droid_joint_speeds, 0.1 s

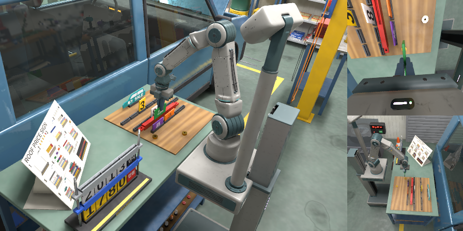R joints 25 15 19 125 -8 41 -90, 441 -52 1045, 0 0 -100, -100 1 0, 5. Torso joints 600. Base. Camera -256 1067 1905, 40 -72 -56, -84 -53 9

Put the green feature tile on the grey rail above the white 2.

[-0.43, -0.13, 0.19, 0.04, 0.03, 0.10, 0.59, 1.00, 0.000, 0.000, 0.000, 0.00]
